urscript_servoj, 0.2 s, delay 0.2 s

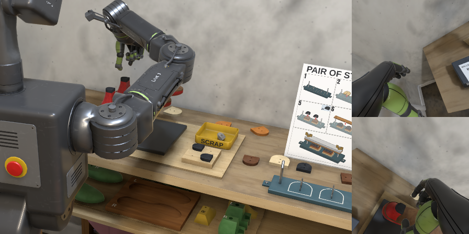R joints 100 17 -83 68 -115 86 -117, 632 -76 214, -4 4 -100, 98 -21 -5, 35, tips 15 13 113, 15 82 116, 6 44 74, -10 39 65, -22 39 58. L joints 98 54 -60 102 75 -98 42, 504 271 296, 0 0 -100, -100 0 0, 96, tips 15 12 123, 21 -106 124, 4 -106 125, -13 -107 122, -28 -104 102. Torso joints 332. Base. Camera -855 -495 768, 89 15 -43, 18 -98 5
servoj([1.7475, 0.2963, -1.4401, 1.1949, -2.0020, 1.5034, -2.0378]) # right
rq_move(163) # right
set_thumb([0.015, 0.013, 0.113]) # right
set_index([0.015, 0.082, 0.116]) # right
set_middle([0.006, 0.044, 0.074]) # right
set_ring([-0.010, 0.039, 0.065]) # right
set_little([-0.022, 0.039, 0.058]) # right
servoj([1.7060, 0.9433, -1.0527, 1.7790, 1.3023, -1.7168, 0.7397]) # left
rq_move(0) # left
set_thumb([0.015, 0.012, 0.123]) # left
set_index([0.021, -0.106, 0.124]) # left
set_middle([0.004, -0.106, 0.125]) # left
set_ring([-0.013, -0.107, 0.122]) # left
set_little([-0.028, -0.104, 0.102]) # left
set_torso([0.332])
set_base([0.000, 0.000, 0.0000])

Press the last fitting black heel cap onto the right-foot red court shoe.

servoj([1.8434, 0.3738, -1.3937, 1.3324, -1.9276, 1.6308, -2.0101]) # right
rq_move(147) # right
set_thumb([0.015, 0.008, 0.117]) # right
set_index([0.015, 0.085, 0.118]) # right
set_ring([-0.010, 0.040, 0.066]) # right
set_little([-0.021, 0.039, 0.060]) # right
servoj([1.7058, 0.9430, -1.0531, 1.7779, 1.3018, -1.7161, 0.7390]) # left
set_base([0.000, 0.000, 0.0004])
